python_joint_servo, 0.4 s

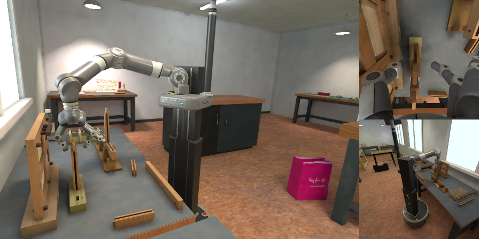R joints 50 73 61 79 -86 81 -153, 675 -177 210, -4 2 -100, -85 53 4, 60, tips 0 -43 176, 30 122 160, 0 40 178, -30 122 159. Torso joints 973. Base. Camera 1246 694 567, -85 -48 -22, -50 87 5
arm.servo_j([0.877, 1.265, 1.063, 1.372, -1.506, 1.414, -2.673])
arm.gripper.move(0.060)
arm.move_thumb(0.000, -0.043, 0.176)
arm.move_index(0.030, 0.122, 0.160)
arm.move_middle(0.000, 0.040, 0.178)
arm.move_ring(-0.030, 0.122, 0.159)
torso.move(0.973)
base.move(0.000, 0.000, 0.000)

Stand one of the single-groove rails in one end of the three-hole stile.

arm.servo_j([0.852, 1.335, 1.030, 1.325, -1.529, 1.366, -2.662])
arm.gripper.move(0.045)
arm.move_thumb(0.000, -0.035, 0.176)
arm.move_index(0.030, 0.125, 0.157)
arm.move_middle(0.000, 0.032, 0.178)
arm.move_ring(-0.030, 0.125, 0.156)
